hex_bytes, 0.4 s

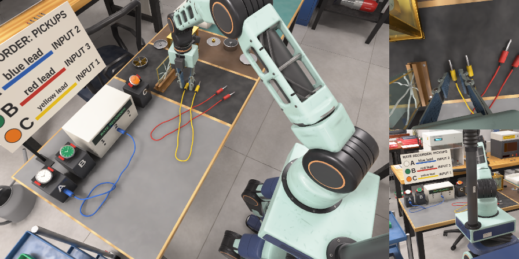R -53 723 709, 2 100 1, 94 -1 -33, 28. Base. Camera 745, -2 83 55, 100 3 0

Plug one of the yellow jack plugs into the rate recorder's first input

800800800800800800FF2800800800
